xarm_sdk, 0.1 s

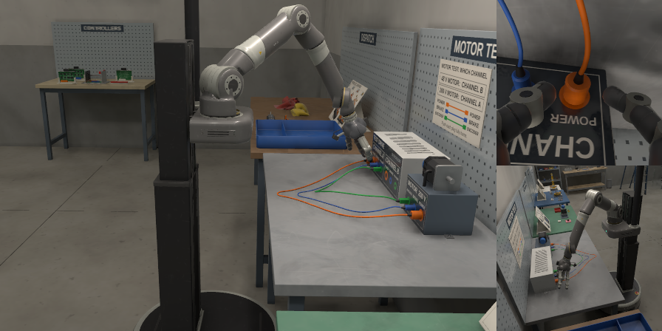R 650 370 76, 46 7 -89, -14 99 0, 47, tips 0 -36 176, 30 125 157, 0 34 178, -30 125 156. Base. Camera 207 -1587 625, -3 95 -30, 100 4 1
arm.set_servo_cartesian([649.8, 370.5, 76.5, 179.9, 27.5, -171.8])
arm.set_gripper_position(260)
arm.move_thumb(0.0, -35.6, 175.7)
arm.move_index(30.3, 124.6, 156.9)
arm.move_middle(0.0, 34.4, 178.1)
arm.move_ring(-30.3, 125.2, 156.5)
base.move(0.0, 0.0, 0.0)

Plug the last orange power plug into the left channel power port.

arm.set_servo_cartesian([625.0, 370.1, 109.4, 180.4, 27.0, -171.6])
arm.set_gripper_position(332)
arm.move_thumb(0.0, -42.1, 175.5)
arm.move_index(30.3, 124.8, 156.8)
arm.move_middle(0.0, 40.2, 178.0)
base.move(0.1, 0.0, 0.0)
